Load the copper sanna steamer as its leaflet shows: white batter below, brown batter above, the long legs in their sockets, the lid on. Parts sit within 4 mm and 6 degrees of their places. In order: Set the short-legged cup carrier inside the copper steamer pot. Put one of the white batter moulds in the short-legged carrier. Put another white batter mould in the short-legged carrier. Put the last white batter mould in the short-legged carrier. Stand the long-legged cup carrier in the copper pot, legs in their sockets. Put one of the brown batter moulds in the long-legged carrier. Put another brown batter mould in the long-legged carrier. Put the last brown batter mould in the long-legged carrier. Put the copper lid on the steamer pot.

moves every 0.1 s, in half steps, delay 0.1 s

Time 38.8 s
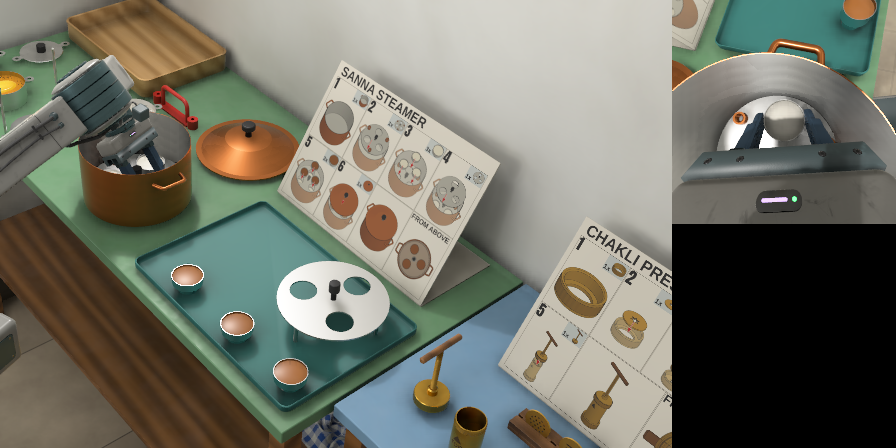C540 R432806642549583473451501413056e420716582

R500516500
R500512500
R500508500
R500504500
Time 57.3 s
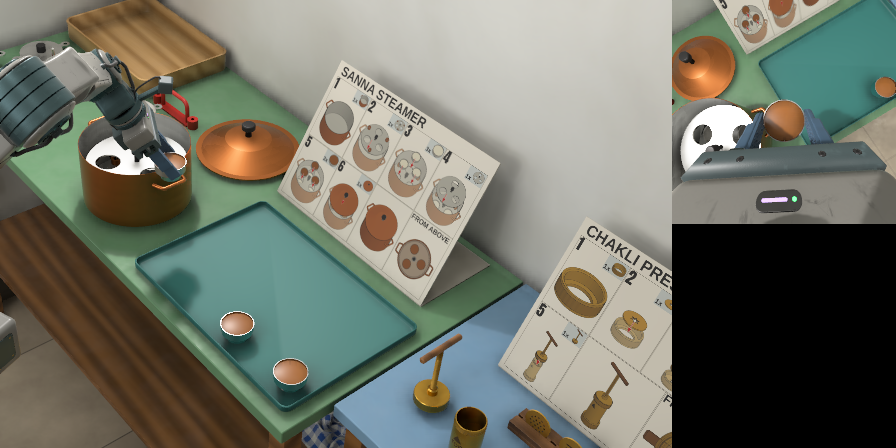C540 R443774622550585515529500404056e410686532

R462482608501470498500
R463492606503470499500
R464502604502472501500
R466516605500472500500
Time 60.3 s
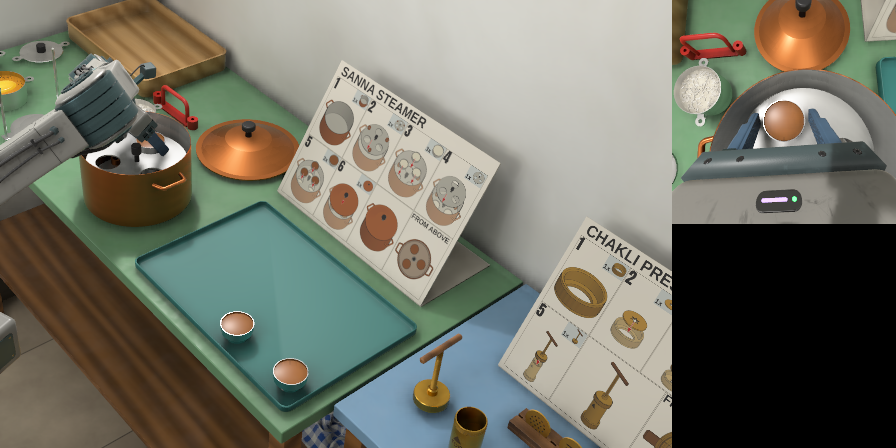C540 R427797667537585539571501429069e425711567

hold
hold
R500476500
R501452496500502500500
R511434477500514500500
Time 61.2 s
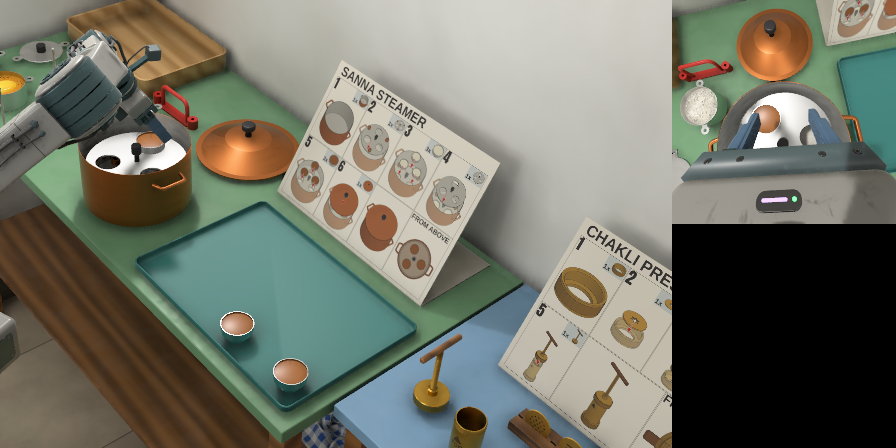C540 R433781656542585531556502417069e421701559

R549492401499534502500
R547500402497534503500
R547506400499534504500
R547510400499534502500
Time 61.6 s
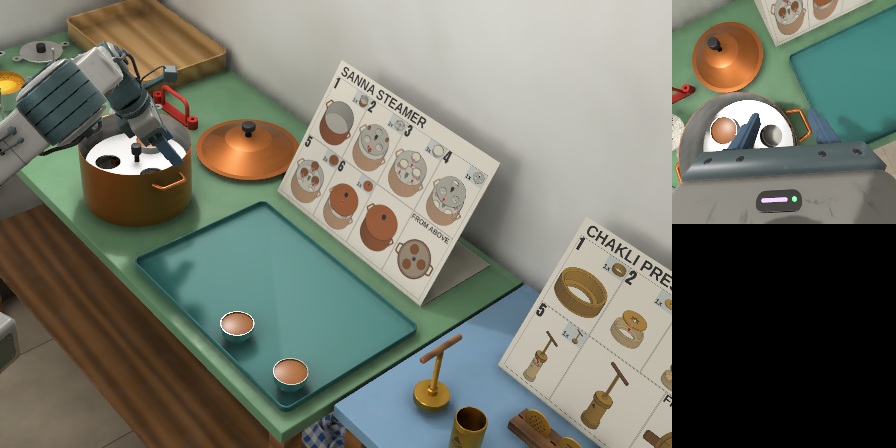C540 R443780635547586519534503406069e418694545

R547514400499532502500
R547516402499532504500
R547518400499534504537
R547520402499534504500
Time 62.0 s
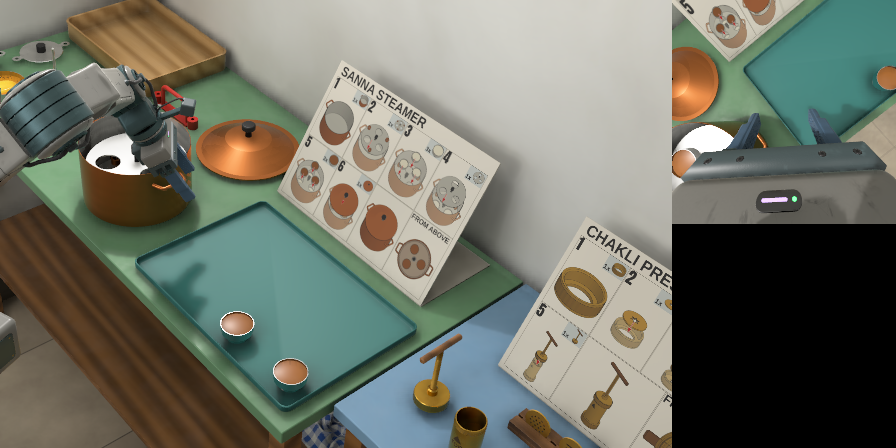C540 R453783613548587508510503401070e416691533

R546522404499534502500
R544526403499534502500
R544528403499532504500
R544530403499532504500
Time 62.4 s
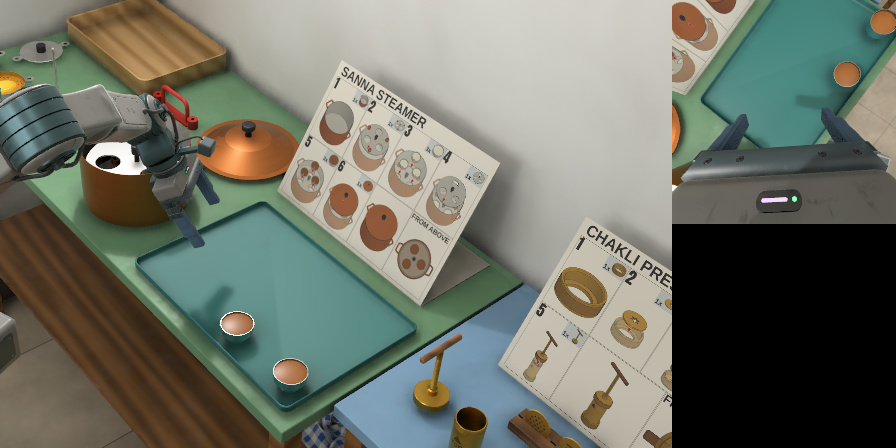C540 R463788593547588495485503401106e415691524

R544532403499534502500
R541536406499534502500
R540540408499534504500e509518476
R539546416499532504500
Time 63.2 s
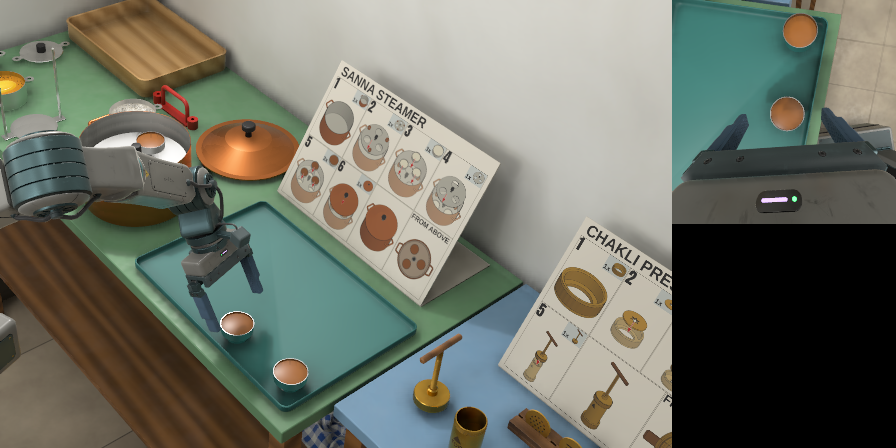C540 R478805558536590476444501417106e420700512

R501512498
hold
hold
hold
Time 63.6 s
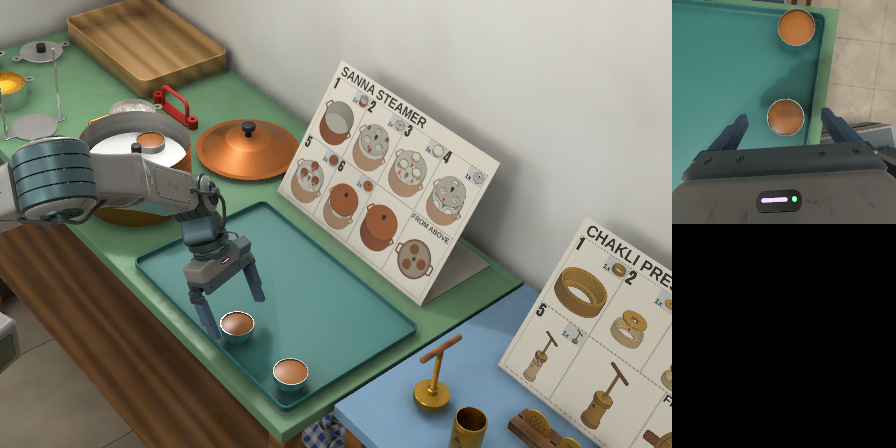C540 R479808558536590475442500418106e422702512

R501510498
R504522495500500500476
R504526495
R501522498
R500512500
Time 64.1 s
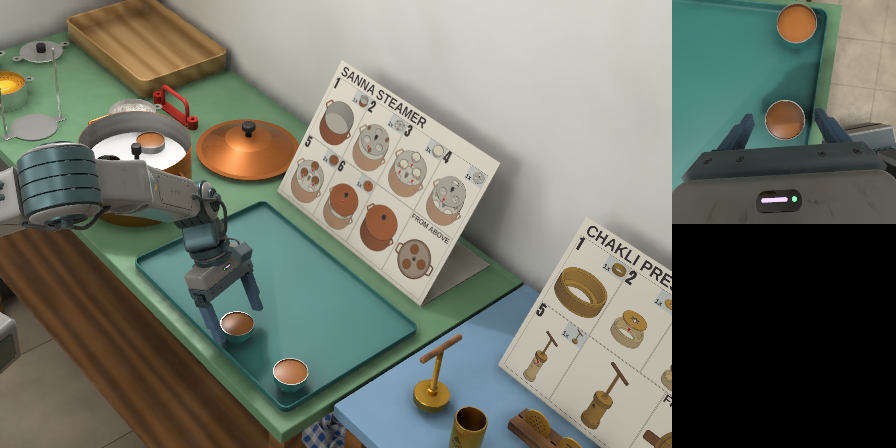C540 R479811557536590475442500418082e424704512

R499506502
hold
R500500500500500500460
R500498500500500500460
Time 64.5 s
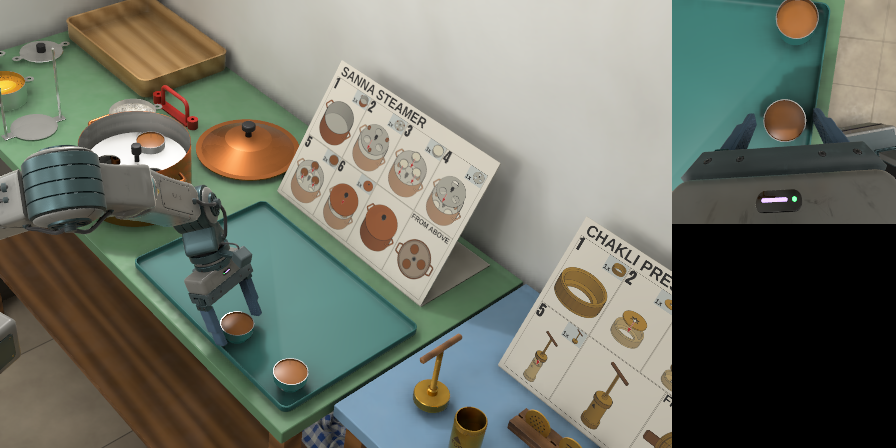C540 R479813557536590475442500418082e424705512

R500498500500500500460
R500500500500500500490
R500500500500500500490
R500500500500500500490
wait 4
R497476501
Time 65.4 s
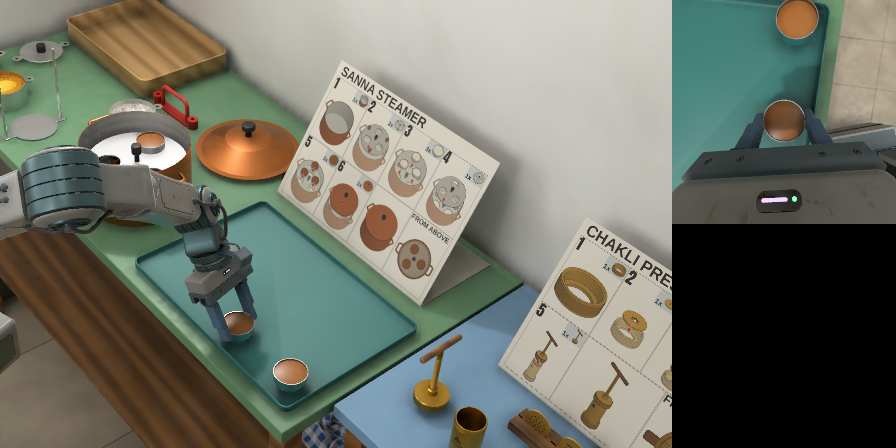C540 R479813557536590475442500418056e424705512

R497452503500498500500
R487432516500492500500
R476424534500486500500
R460426553500482500500e459448516
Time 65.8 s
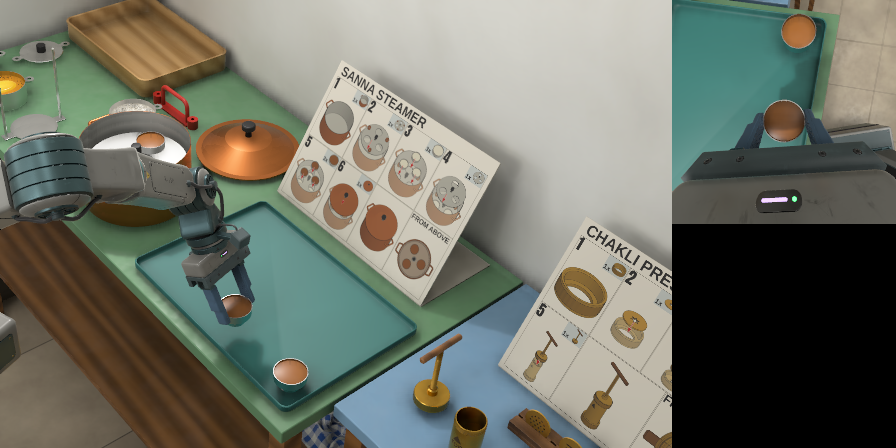C540 R478805559536590476444500417056e420700512

R450434568500482500500e462452526
R444444577500482500500
R441450580500480500500
R438456583502480501500
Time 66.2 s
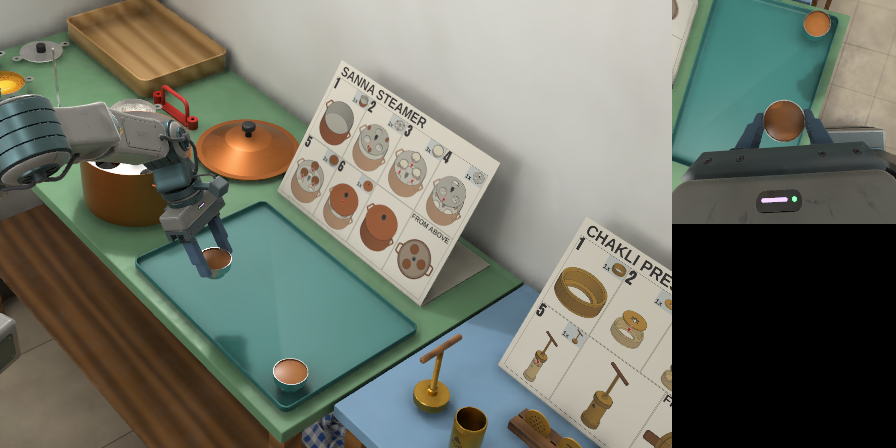C540 R467789574540590482458500409056e412690517

R437460585502482501500
R436466587500482500500
R436468587500480500500
R434472586499480502500
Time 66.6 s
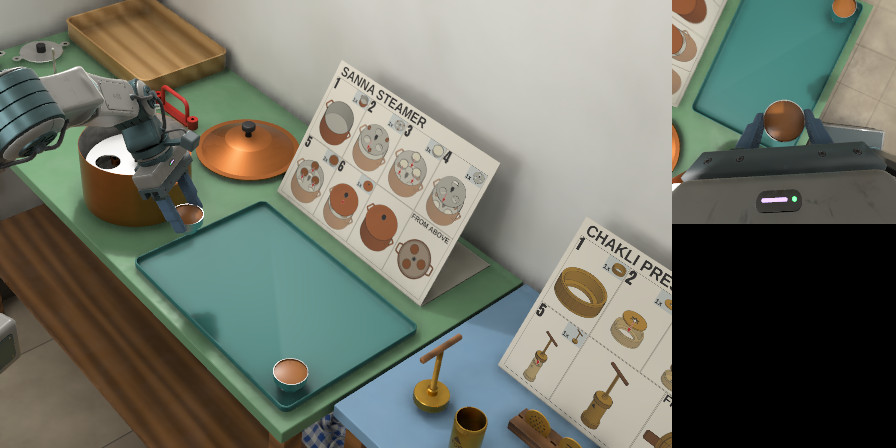C540 R453781592543590488471501404056e409686524

R434476586499482502500
R433478588500482500500
R433480590500480500500
R433484590500480500500
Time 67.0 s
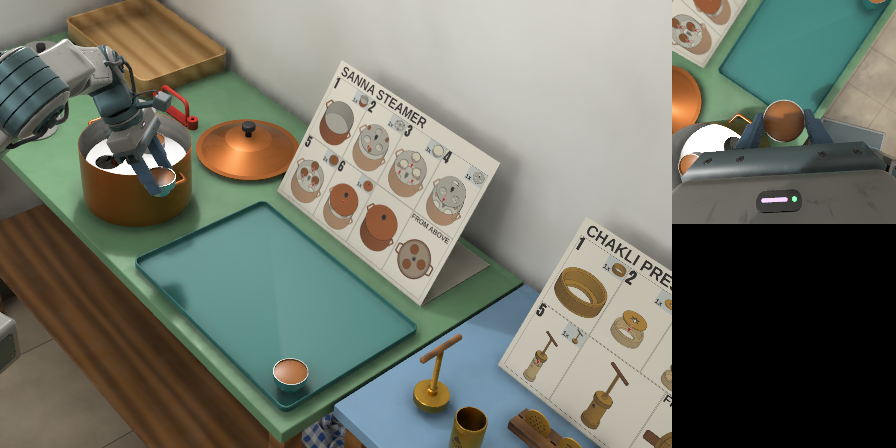C540 R439776611544590493485500401056e408684535

R433490590502480501500
R433496590502482501500
R433500590500482500500
R433510588500480500500
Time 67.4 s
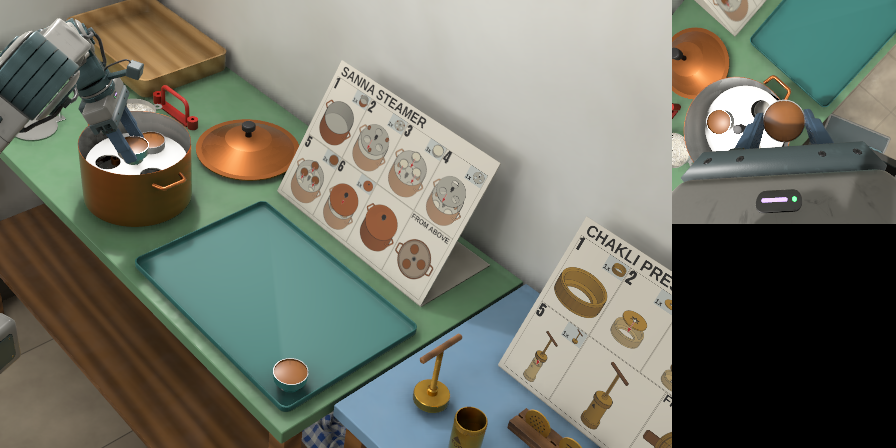C540 R425774630544590500499501400056e409686548

R434520586500480500500
R442538576500482500500
R452554563502482501500
R473556537503488499500
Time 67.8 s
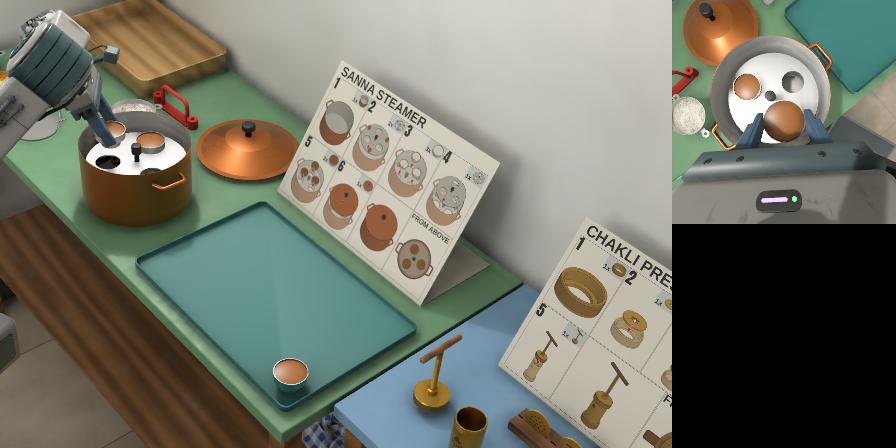C540 R411780648543590505513500401056e410692565

R490548513503494499500
R497532503500496500500e504510512
R500516500e500502506
R500504500500500500500
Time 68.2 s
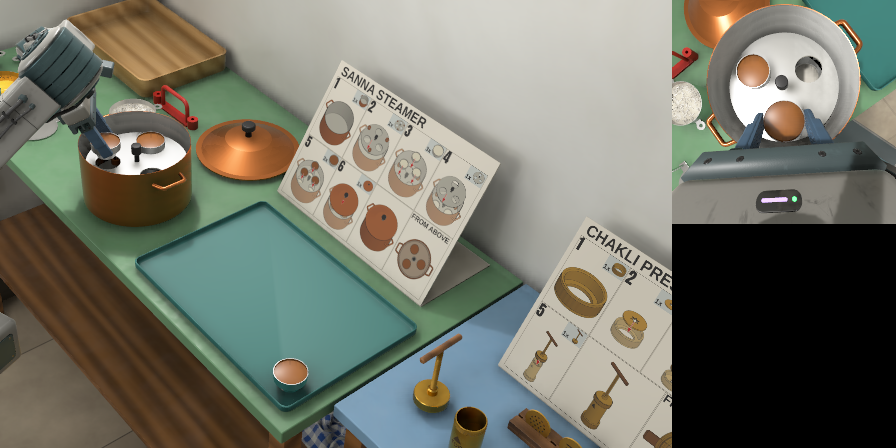C540 R409789651543590508518501402056e411698572

R501500498
hold
hold
R502512501
R503524499
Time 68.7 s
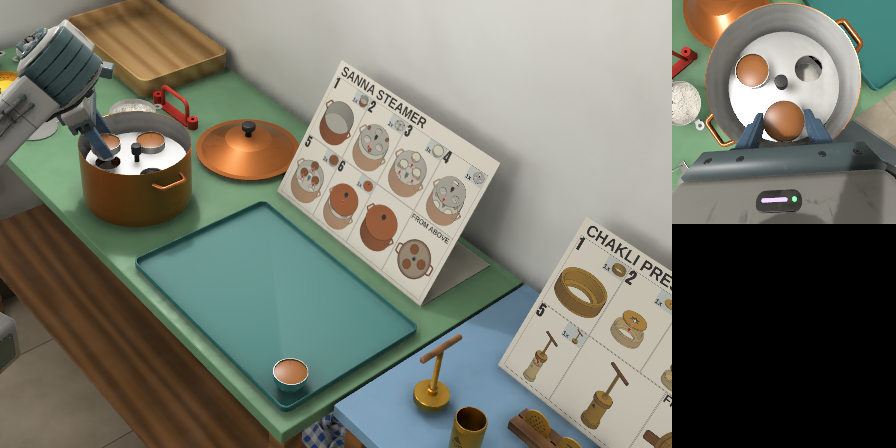C540 R409789651543590508518501402056e411697573

R502526501
R500522500
R500520500
R500518500
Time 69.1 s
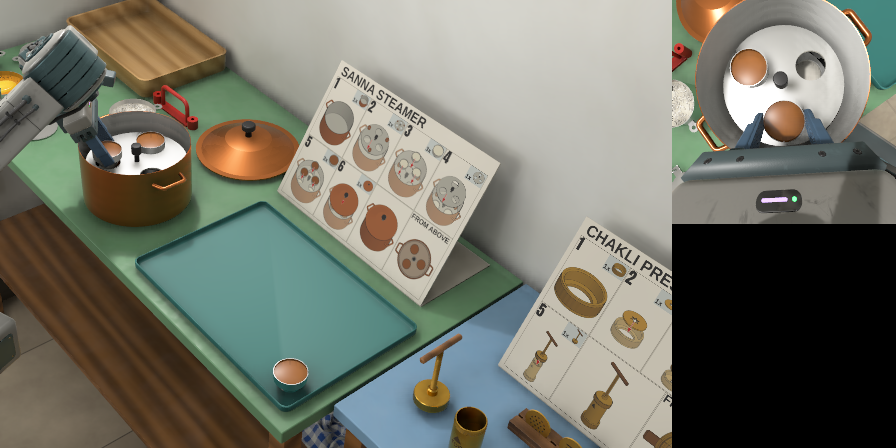C540 R409794651543590508518501402056e413700574

R500512500
R500508500
hold
hold
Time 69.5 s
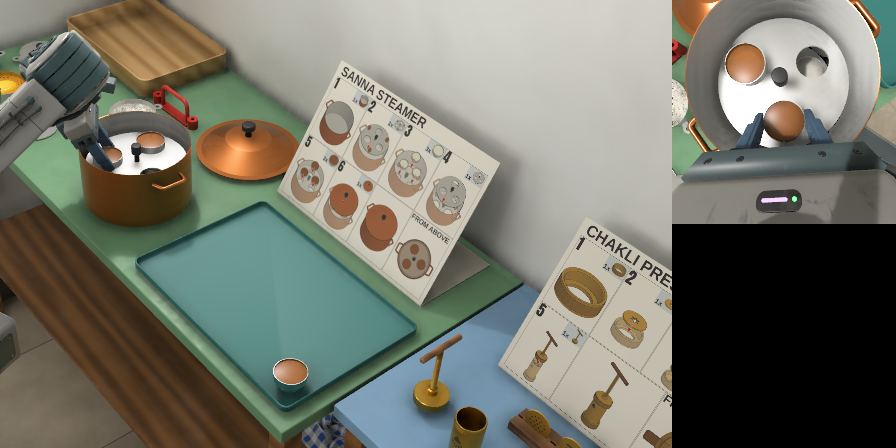C540 R409797651543590508518501402056e413701576

R501502498500500500513
hold
R501500498
hold
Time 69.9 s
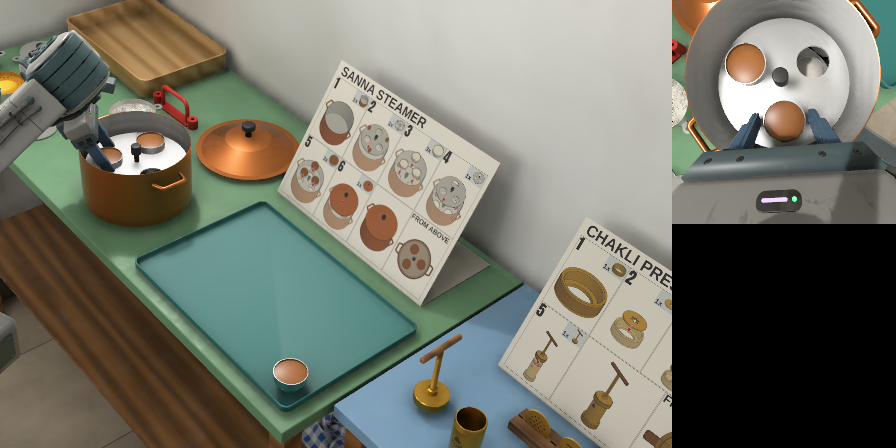C540 R409797651543590508518500402069e413701576

R500500500
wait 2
R498476499
R501448496
R513428484500504500500
R526426467500508500500
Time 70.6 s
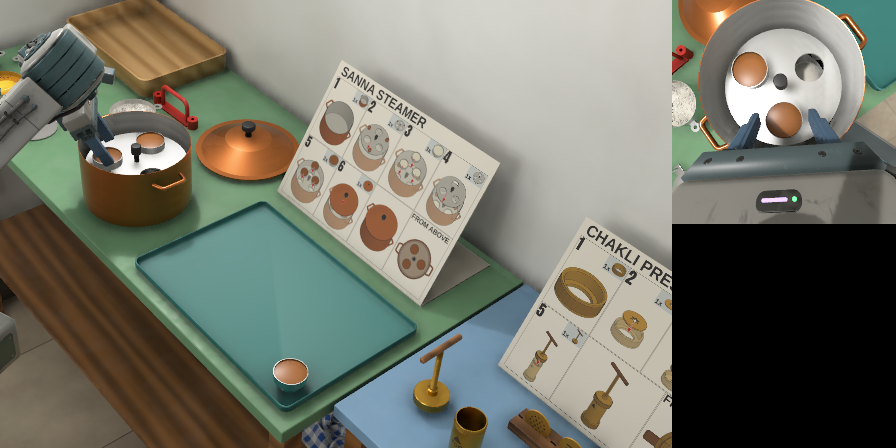C540 R410790650544590508517500402069e412699573

R546444443501512498500
R563470422500516496500
R571488412497516497500
R571496412499516497500
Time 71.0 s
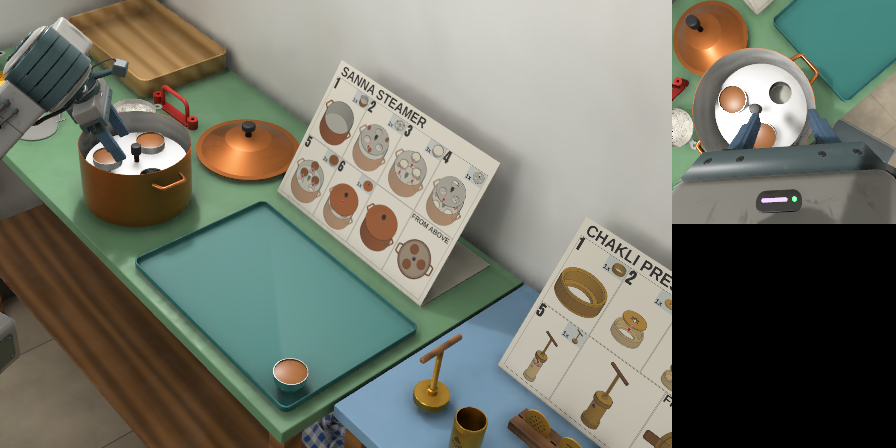C540 R419780639545589505509500400069e410690560

R571502412500516496500
R572504410500518496500e490480438
R571508412499518497500e488484442
R569508411497516497500
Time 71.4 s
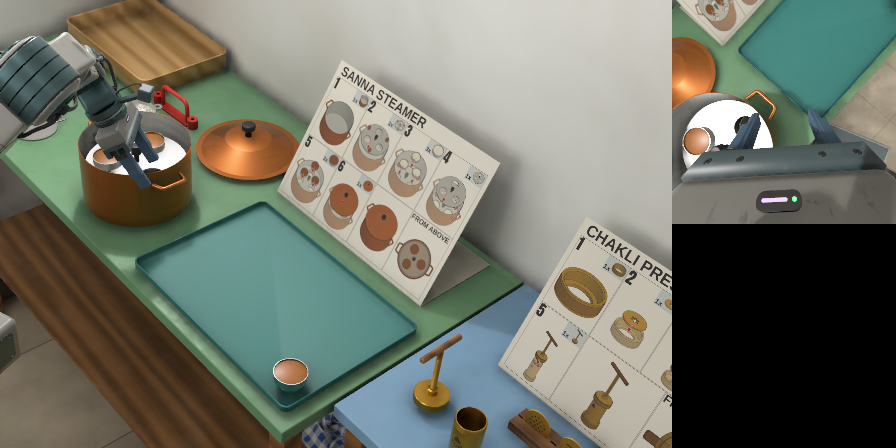C540 R436780618548588498495500400069e410686544

R570510409498516495500
R572512410500516496500
R572514410500518496500
R571514412499516497537
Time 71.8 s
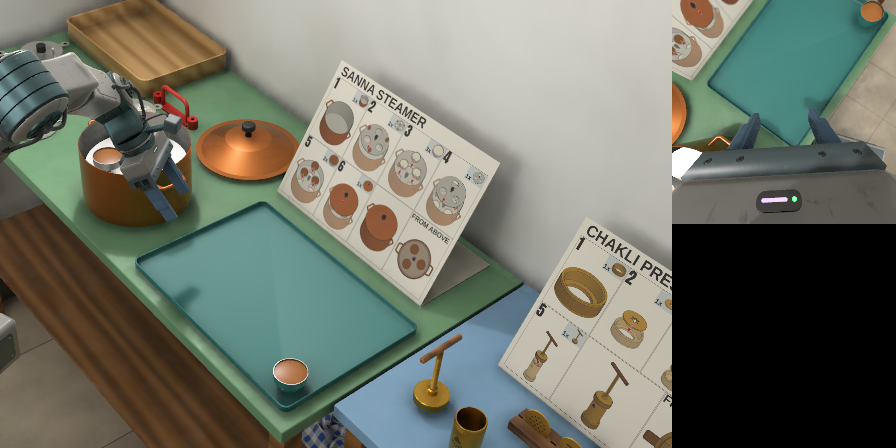C540 R451783599550586491483499401069e408684533

R568516413497516497500
R569516411498516495500
R569518411500516496500
R569520411500518496500e507512466
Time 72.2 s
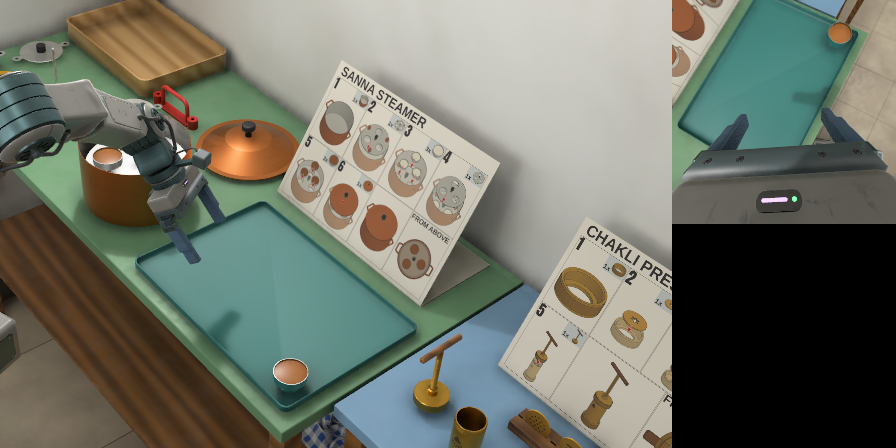C540 R466786580550585484472499404106e409686523

R569522411500518496500
R568522415498516495500
R567524412499516497500
R567526412499516497500
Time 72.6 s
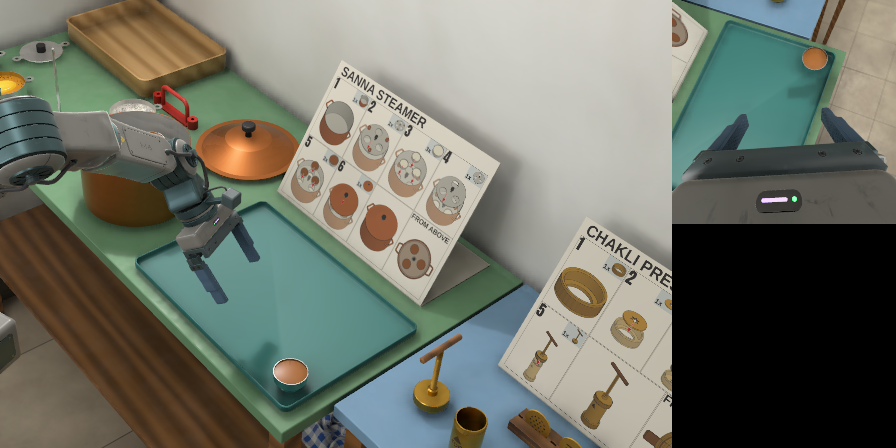C540 R478791563550584478461499408106e412690515

R567528412498516495500
R565532416498516495500
R562538419500516496500
R557542426500514496500e530554462
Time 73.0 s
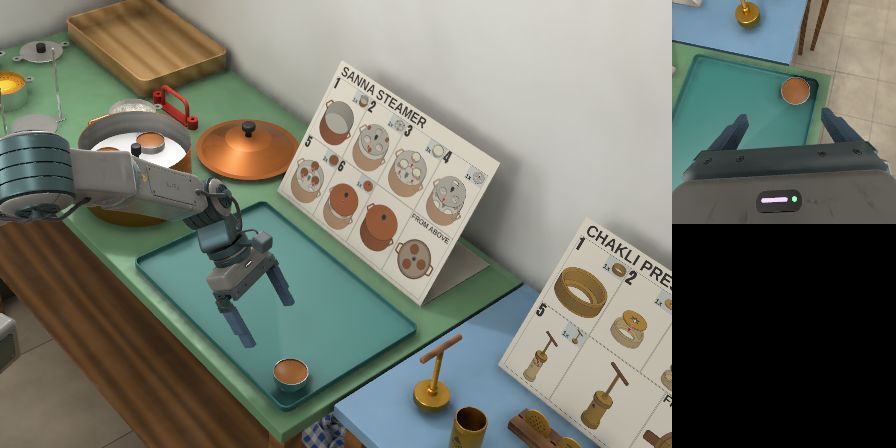C540 R494798542549582471449500414106e416697508

R541542445499512497500e528552468
R523538468499508497500
R511526489499504497500
R503512499
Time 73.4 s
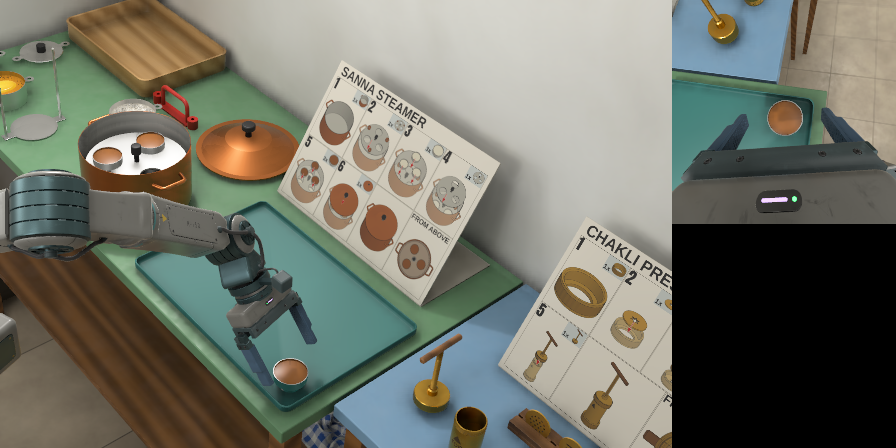C540 R502806532548581467443500418106e422707502

R500504500
hold
hold
R503510497e506514491
R507522494500500500476e510526485
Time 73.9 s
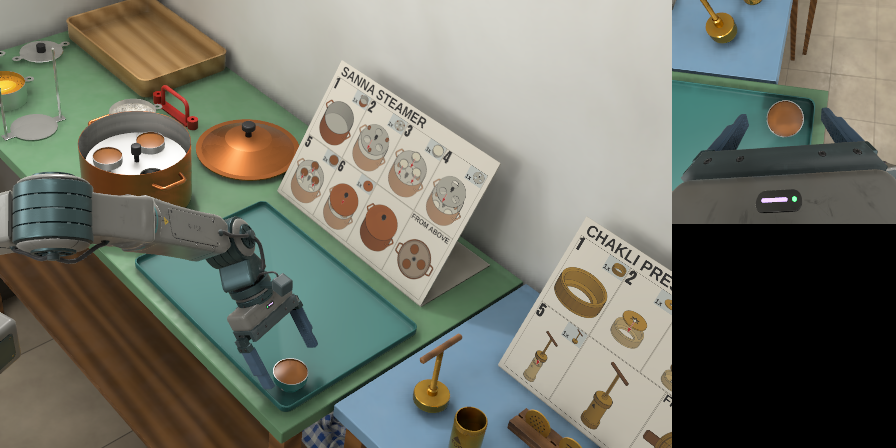C540 R502808532548581466442500418106e423709502

R506526496
R503522499
R499514502
hold
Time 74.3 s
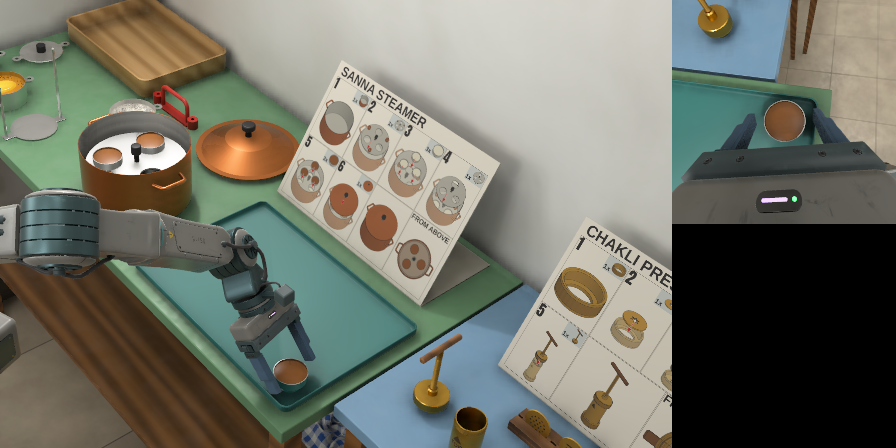C540 R503813531548581466442500418082e425713500

hold
R500498500500500500460
R500500500500500500460
R500500500500500500460
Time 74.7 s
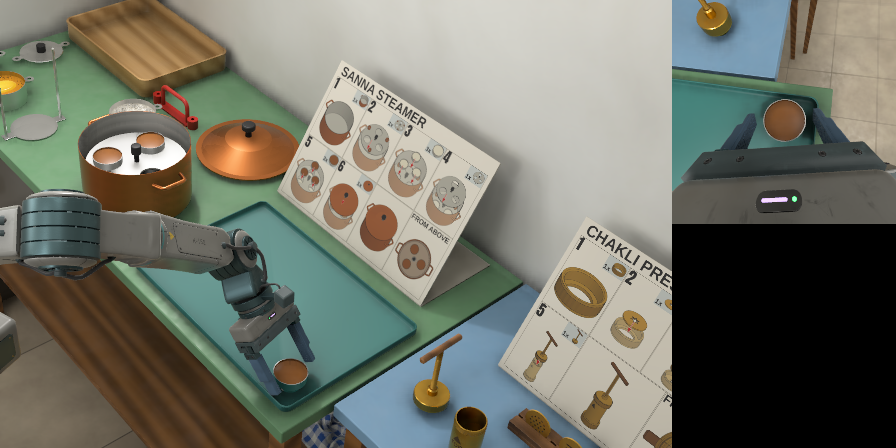C540 R503813532548581466442500418082e425714500

R498500499500500500460
R498500499500500500490
R500500500500500500490
R500500500500500500490
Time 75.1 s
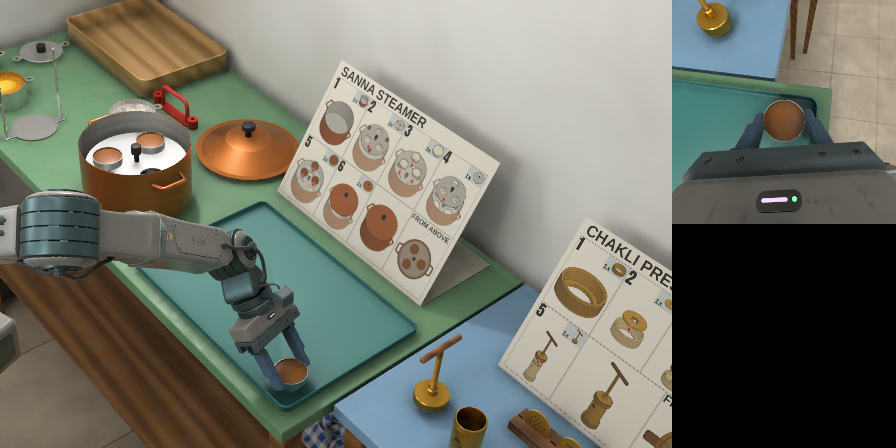C540 R503813532548581467442501418056e425714500

hold
R500500500
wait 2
R500478500
R499456504
R485440522
R470438544
R457442565
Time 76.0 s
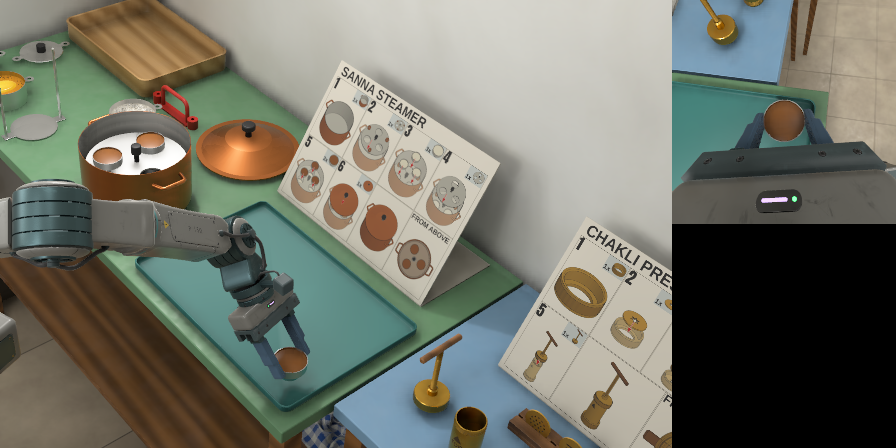C540 R503807532548581467442501418056e422709501

R451448575
R449454581
R446456582
R446460584
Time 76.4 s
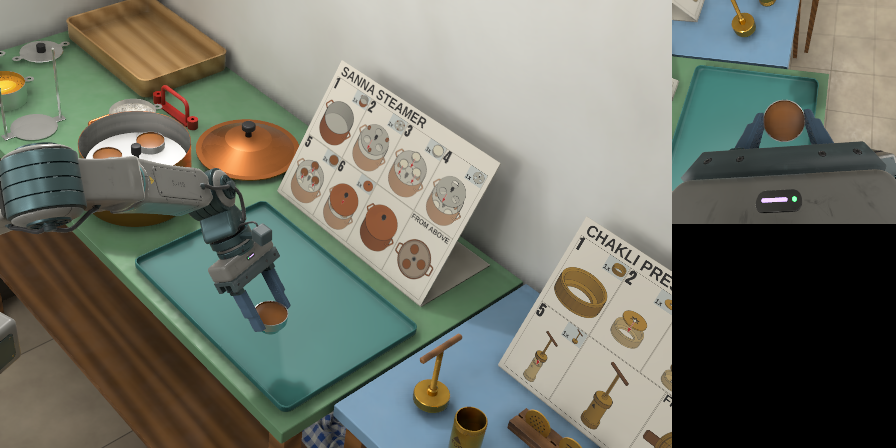C540 R494795546549581467442501418056e419700508

R445462586
R445464586
R445466586
R445470586
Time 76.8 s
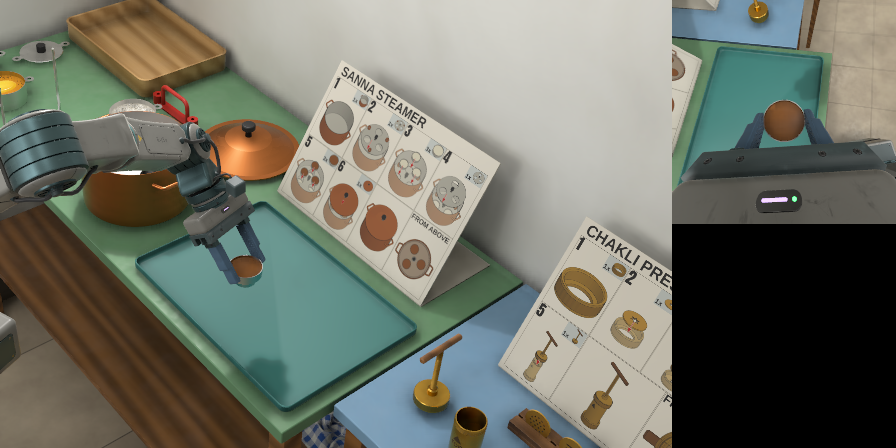C540 R480785567549581466442501418056e417695518

R445470586502500501500e493484555
R443472585
R442474587
R444476590
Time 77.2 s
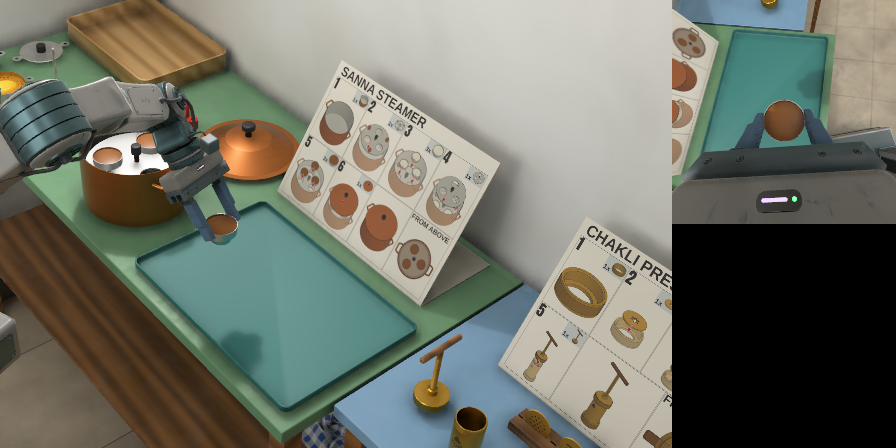C540 R468779585549581467442501418056e416692530

R444478590
R442480587
R442482587
R442486589
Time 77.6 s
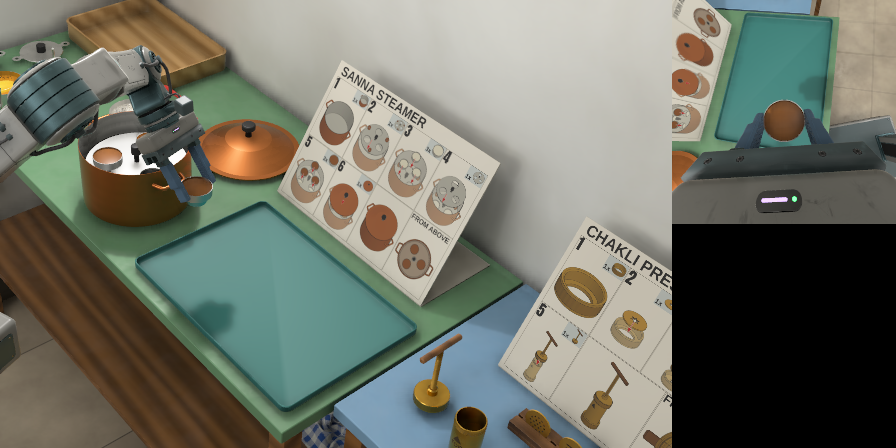C540 R456774604549581467442501418056e416692543

R442490589
R442494589
R442500589
R444512590
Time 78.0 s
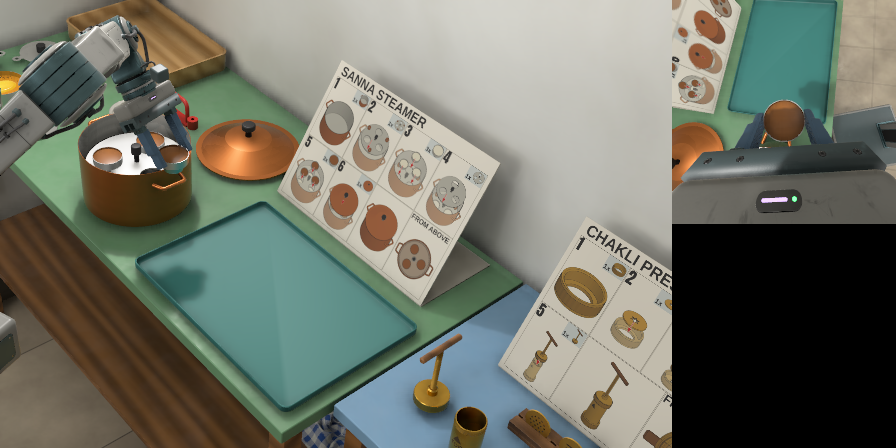C540 R445772620549581467442501418056e416695559

R446524584
R461548562
R477564538
R490564515
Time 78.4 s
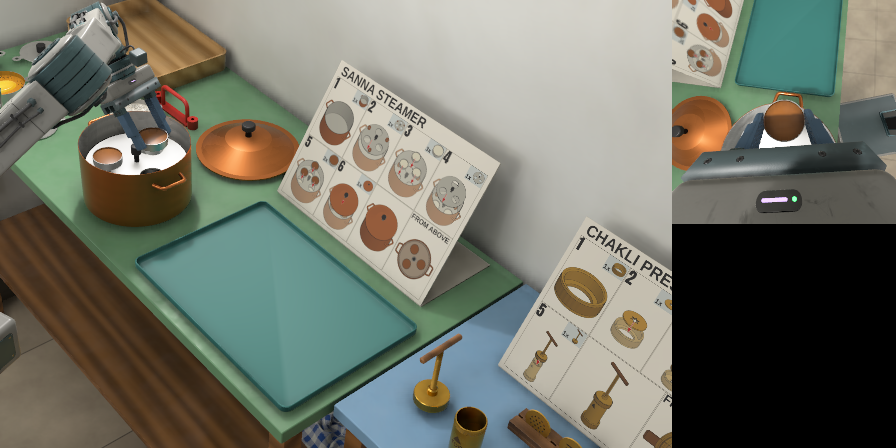C540 R434775639549581467442501418056e414703576

R496550505
R500530500
R500512500
hold
